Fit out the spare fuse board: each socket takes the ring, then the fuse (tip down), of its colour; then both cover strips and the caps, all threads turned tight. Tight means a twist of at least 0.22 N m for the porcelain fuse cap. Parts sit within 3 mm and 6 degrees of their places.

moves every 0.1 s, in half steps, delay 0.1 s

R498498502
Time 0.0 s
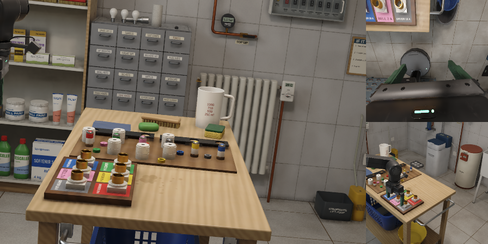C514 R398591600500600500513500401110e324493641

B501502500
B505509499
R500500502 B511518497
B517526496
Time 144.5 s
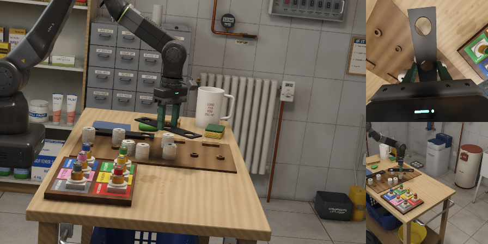C514 R498621712500600500433500426051e427508736

R453498409498536500500
R453498409498536500500
R453498409500536500500
R455500409500538500500
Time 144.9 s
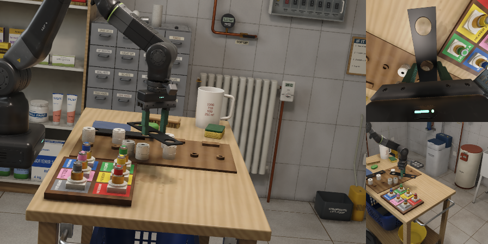C514 R488621692500600500415500447051e423506727

R457500413500538500500
R460500419498536502500
R464500426498536502500
R465500434500536500500
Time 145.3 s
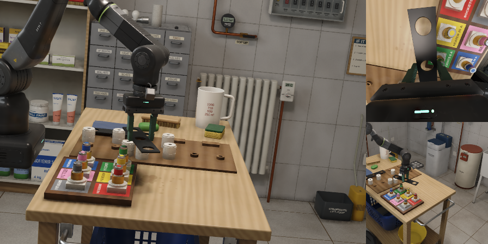C514 R480622674500600500404500472051e421506718

R468500440500536500500
R470502442498532500500
R470510440498520500500
R468518440
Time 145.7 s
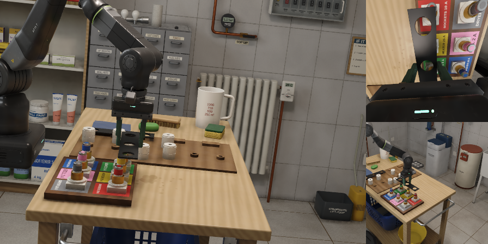C514 R473623661500600500400500496051e419507711

R478530459
R490538485
R496536500
R498526502
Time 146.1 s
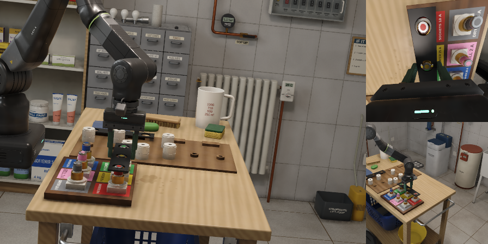C514 R470630653500600500400500498051e421510705

hold
R498502502
hold
hold
hold
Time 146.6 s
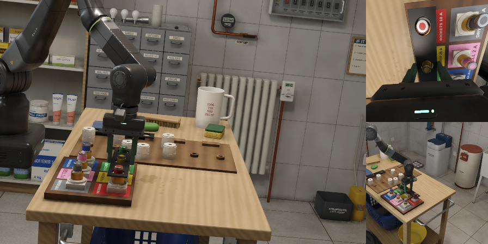C514 R470632653500600500400500498051e422512704

hold
hold
R500498504
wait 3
R498500502
R498504504
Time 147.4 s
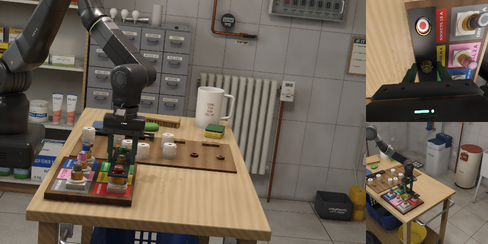C514 R470633653500600500400500498051e422512704

R498506504
R498506502
R498508502
R498508502
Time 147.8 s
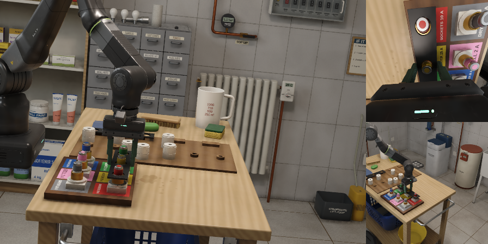C514 R470634654500600500400500498051e423512703

R498508502
R498506502
R498508502
R498508502
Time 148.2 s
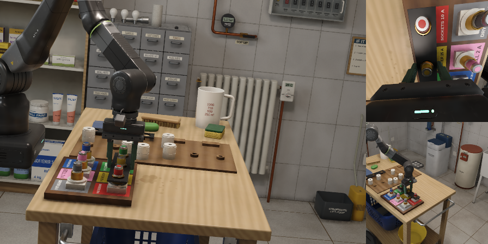C514 R470636654500600500400500498051e424513703

R498508502
R498508502
hold
R498500502
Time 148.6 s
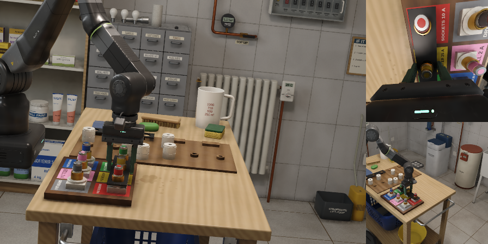C514 R470639654500600500400500498051e425514702

hold
hold
R498500502500500500513
hold
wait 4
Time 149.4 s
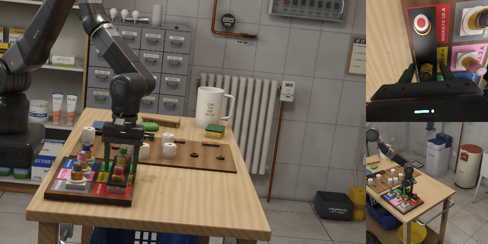C514 R470639654500600500400500498064e425514702

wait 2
R500482504500498500500
R499468510500496500500
R494462540500490498500
R490466571500482500500
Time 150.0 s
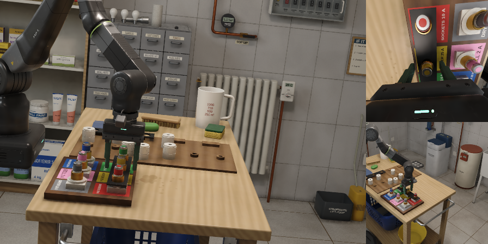C514 R470636654500600500400500496064e424513703

R491474580500472500500
R492486572500466500500
R492494572500462500500
R492494578500462500500
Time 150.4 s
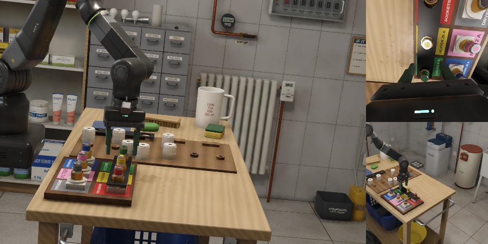C514 R468631669500600500403500478064e419507713

R491494587500462500500
R490496593500462500500
R487498601500462500500
R487498605502462500500
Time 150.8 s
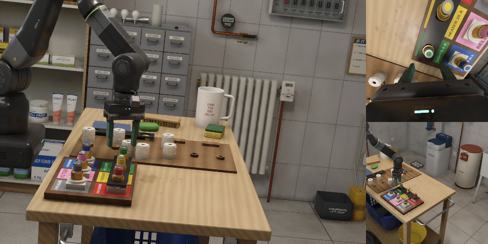C514 R467630687500600499413500451064e416502723

R488498607502462500500
R489498605502462500500
R489498605500462500500
R488500607500464500500
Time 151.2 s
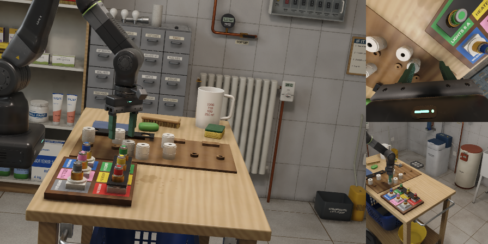C514 R464630709500600500430500428064e411499734

R488500607502464500500
R489498605502462500500
R489498599502462500500
R490500595502462498500
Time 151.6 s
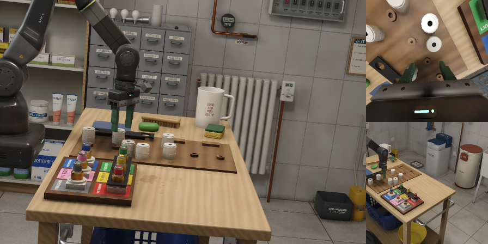C514 R462630732500600499452499412064e408497744

R490500589502462498500
R491500582500462500500
R492502572500464500500
R493502566502466500500
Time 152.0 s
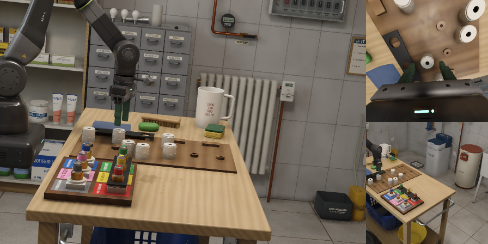C514 R460630751500600499479499402064e405497752

R493502564502476500500
R493504564502486500500
R495506550500492500500
R497506532
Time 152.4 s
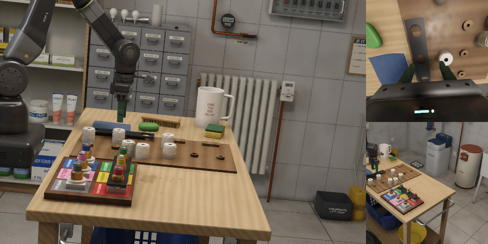C514 R459631766500600500498500400064e404498758

R497504514
R498502502502500500500
hold
hold
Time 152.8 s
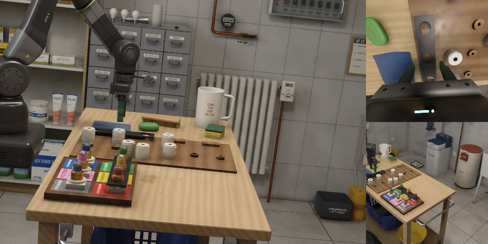C514 R458632770500600500499500400064e405498760

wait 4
R500500498
hold
hold
R498498498
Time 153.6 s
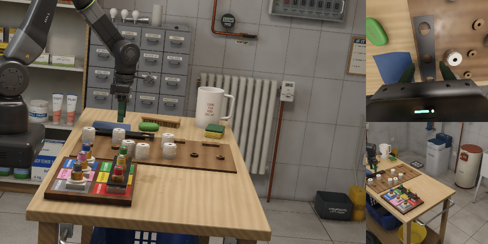C514 R459632770500600500499500400064e405498760

hold
R498504498
R498514498500498500500
R498530498
R498544498
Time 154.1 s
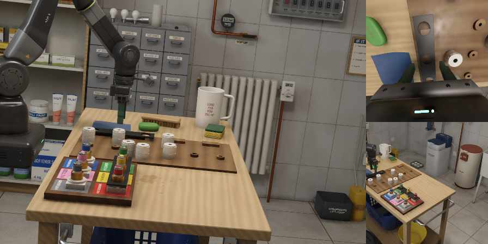C514 R459634769500600500500500400064e406499760

R498546498
R498536498
R498524500
R498516500
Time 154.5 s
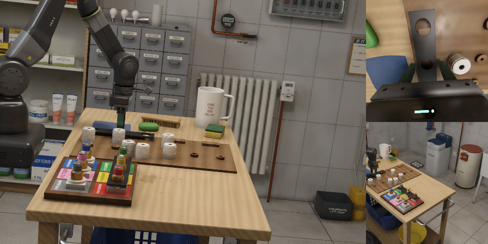C514 R459643769500600500500500400064e413503764

R500508500
R500504498
hold
hold
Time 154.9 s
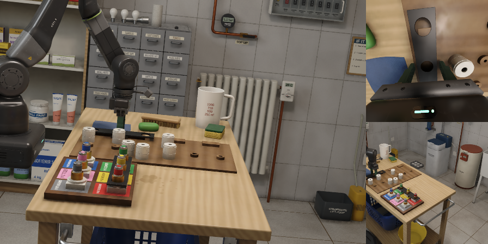C514 R459645769500600500500500400064e416504765

R498498500500500500460
R498498500500500500460
R498498500500500500460
hold
R498500498500500500460
R498500498500500500490
